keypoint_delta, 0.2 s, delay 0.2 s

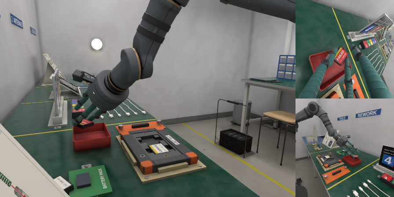R -215 205 648, -63 60 49, -46 -80 38, 51. Base. Camera 286, 0 22 98, 100 0 0

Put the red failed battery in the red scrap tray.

R508524508497499492501510492 B500500500
